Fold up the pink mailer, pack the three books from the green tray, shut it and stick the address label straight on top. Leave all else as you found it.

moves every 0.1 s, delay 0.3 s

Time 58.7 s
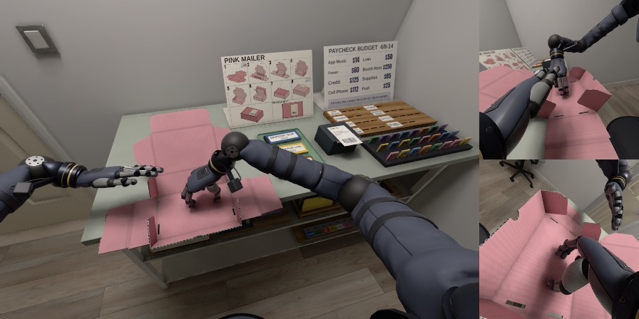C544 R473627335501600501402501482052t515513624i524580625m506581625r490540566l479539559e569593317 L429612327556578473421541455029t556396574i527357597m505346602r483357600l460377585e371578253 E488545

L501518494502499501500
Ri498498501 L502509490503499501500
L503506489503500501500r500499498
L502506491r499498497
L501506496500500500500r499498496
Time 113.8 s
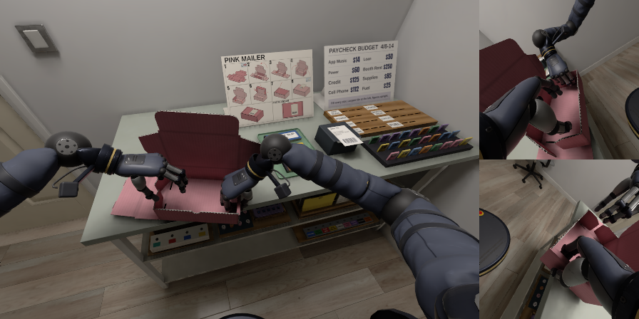C544 R499624328503600502403504477003t518535623i522555623m505551620r490546560l478542551e591594308 L454603326529596499407528475060t515491625i524417625m506416625r490460566l479461559e373571260 E488545

L509500515500501511500t500499500i500501500m500501500r500501500l500500501
L509503514500501511500t500499500m500499500r500500501l500500501e515488522
L508509513500501510500i500498500r500500501e514490519
L507514511501501508500
L504519508501501505500
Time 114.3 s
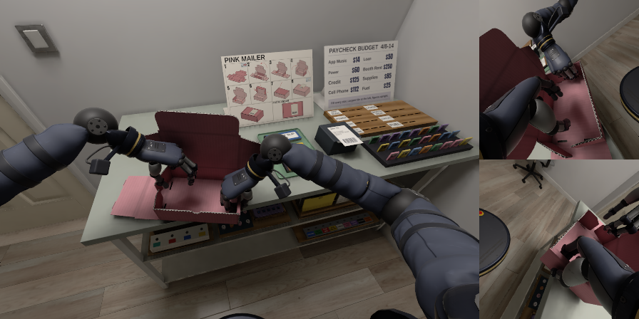C544 R499624328503600502403504477003t518535623i522555623m505551620r490546560l478542551e591594308 L459602334506600499403506477049t515486624i523421625m506422625r490460565l479461559e380566274 E488545

L502522504l500500499
L501525501500500501500
L500526501
L500526501
L500525501
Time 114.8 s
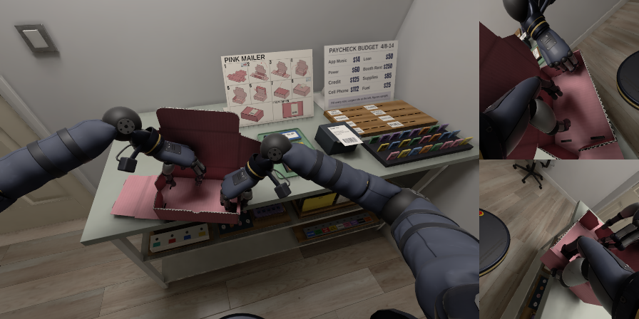C544 R499624328503600502403503477003t518535623i522555623m505551620r490546560l478542551e591594308 L461608339494600499402494479052t515486624i524420625m506420625r490460566l479461560e386565280 E488545

R501505500 L500524500
R501503500t494527488i499488495r500499499 L500522501
R501502500 L500518501
R502501500 L499516500
R502502500 L499512498499498501500e499501498
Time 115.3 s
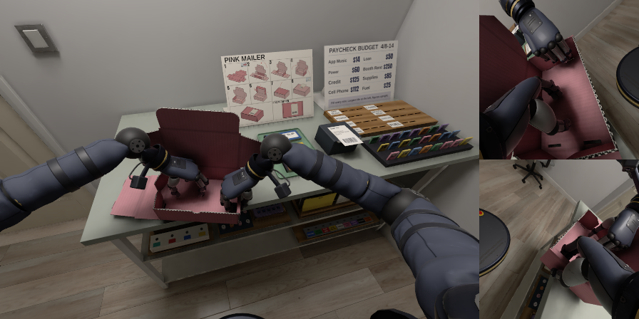C544 R499624328503600502403504477003t518535623i522555623m505551620r490546560l478542551e591594308 L461623339493600499402493479052t515486624i524420625m506420625r490460566l478461559e387571280 E488545

R501502501 L497512496499496502500
R500502503 L496512494499495502500
R500502505500499501500 L495512492499493502500i500499501m500499501
R499502507 L495511490498491503500
R499502510 L495511489498490503500
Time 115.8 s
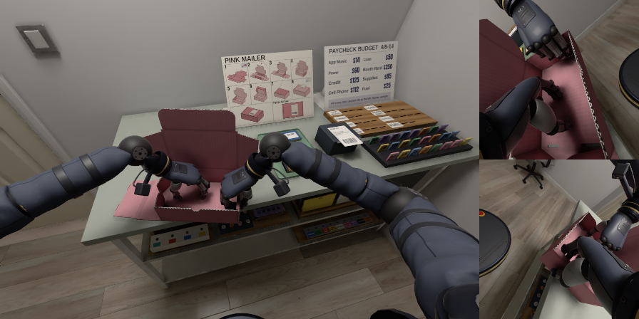C544 R498624328504600501403504477003t518535624i523555623m505551620r489546561l478542551e590594309 L462627339495600500403495476051t515486624i523420625m506420625r490460566l478461559e386573279 E488545

R498502511 L495512489497490503500i502501501
R498502511500499501500 L495512489497491503500
R498502509t493529487i498491496 L496512490497493503500i503503501
R498502508 L497512491497496503500m501502500
R498502507 L498514493497498503500i503506500
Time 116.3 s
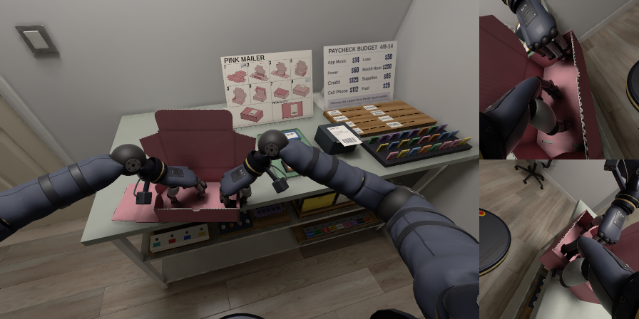C544 R498624330504600500403504476003t518534624i523554622m505551620r489546560l478542551e589593310 L460627336496600500409496460053t515486624i522417625m506418625r490460566l478461559e382573274 E488545

L498517495i503507500
L498519496i504508500
L497522496
Rt493529487 L497522495i503508500m499499500
hold
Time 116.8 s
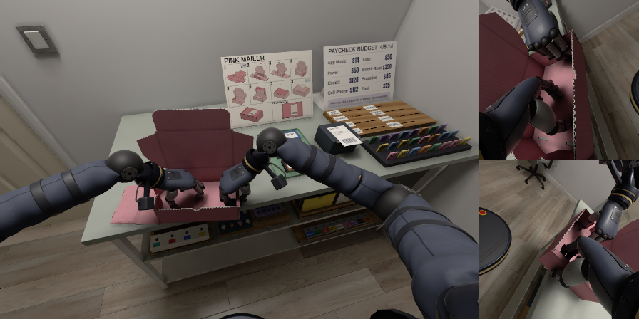C544 R498624332505600500403505475003t518534624i522553622m505551620r489546560l478542551e587593311 L460627334497600500413497451053t515487624i523416625m507420625r490460566l478461559e380573272 E488545

Li503508501m499497501
hold
Rt494525490i499492497r500499499 Li503509501
R499502505501504502500t496511497i499497499m500499499 Lm500497501
R500501504501507501500t500499500i500501500m500501500r500500501
R501501502500509501500t500499500i500502500m500502500r500500499 Lm500497501
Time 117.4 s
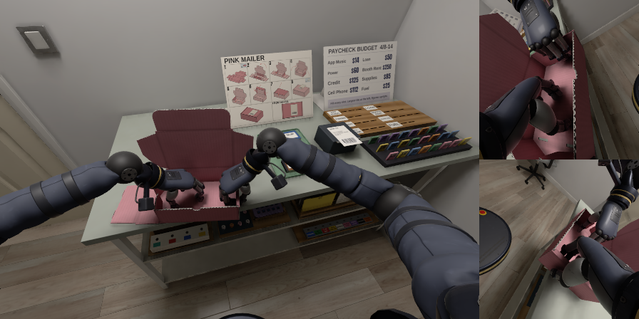C544 R498624332505600500403505475003t518534624i522553622m505551620r489546560l478542551e587593311 L460627335499600501413499451052t515487624i524418625m506421625r490460566l478461559e380573272 E488545

R502501501500510501500t500498499i500504500m500503500r500500499 Li502510500
R503501499500510500500t499498499i500504500m500503500
R504500498499509500500m500502500 Li501511500m500496500
R505495498499507501500r500499499 Lm500496501
R506490500500504503500 L497521494t500500501
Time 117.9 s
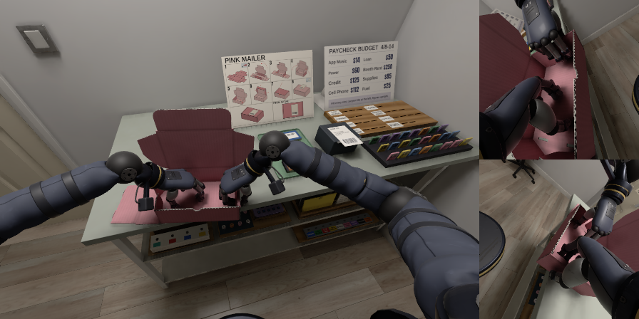C544 R498624331504600501401505487011t518529624i522557622m505554621r489548561l478542551e590593309 L460627335499600501413500451052t515487624i524418625m506420625r490460566l478461559e380573271 E488545

R507486501500501504500 Li500512500
R506487501t497502501i501505503m501506504r501493503l501498506
Rt497504501i501507503m501506503r501493505l501497509 L496522494i500512500
R500501502500500498500t498504501 L495522493m500497501
R500506502500500496500t499506500l500500503
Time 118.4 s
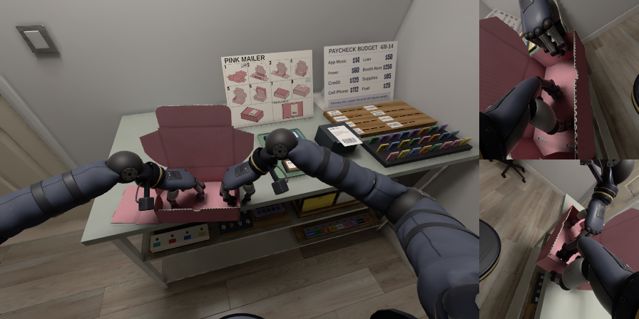C544 R499619331501600500400501495016t518529624i523560623m505559622r489547561l478542551e592593308 L460627335499600501413499451053t515487625i525419625m506420625r490460566l478461559e380573272 E488545

R500506501500500496500t500506500
R499505501500500497500t500506500
R499505501500500498500t500505500m500499500 Lt500499499
Rt500505500
R500503502499500499500t501510496i499493498m500495498 Li500512500
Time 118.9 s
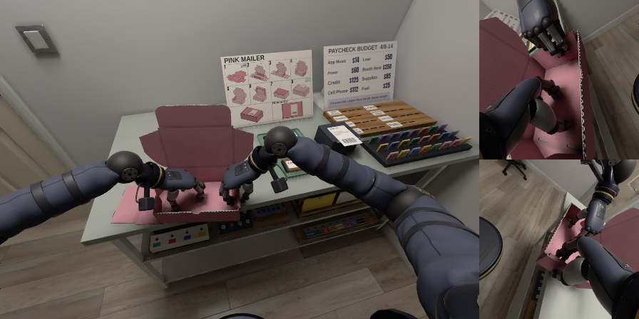C544 R500619331505600501400505495015t515536625i524567626m506566625r490540566l479539559e592592309 L460627335499600501413499451053t515487625i524419626m506419625r490460566l478461559e380573272 E488545

Rt503522490i499487496m500489496r500500497l500500498
Rt504532483i498481494m499483493l501500497
Rt504531483i498484494r500500497
Rt504530483i498487495r500500497l501501498 Li500511499
Rl501500498
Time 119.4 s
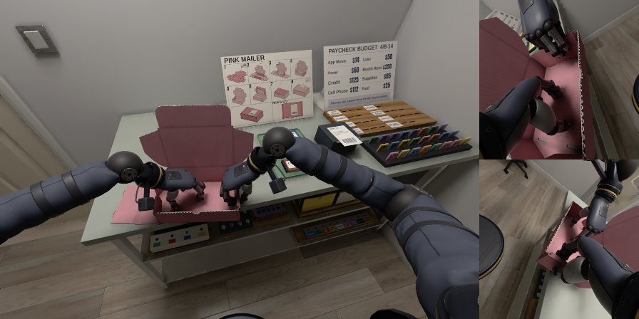C544 R500620331507600500400507495008t515540624i523563625m506563624r490540565l479539559e591592309 L460627335499600501413500451052t515486624i524419626m506419625r490460566l478461559e380573272 E488545

R498501502500501499500t503525488i498490497m500491496r500500497l500500498
R497503502500501496500t502520491i498492497m500493497l500500498 Lm500498501
R497507502500500495500t502517493i499493498m500494498r500501497l500500498 Li500511500
R498512502t502515494i499494498m500495498l500501498
R499518501t501514495i500496499m500496499r500501498l500501498
